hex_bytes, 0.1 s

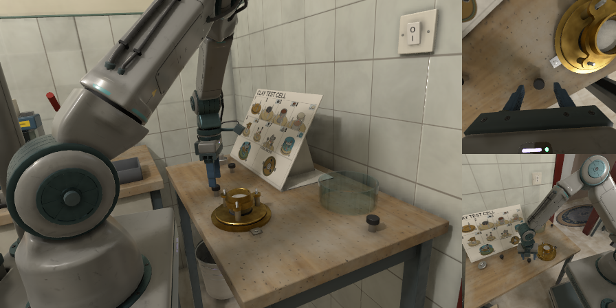R -77 315 793, 0 100 -1, -13 -1 -99, 60. Base. Camera 372, -3 30 96, 100 9 0

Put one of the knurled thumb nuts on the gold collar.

8017FE85A8038017F5AA6800800800
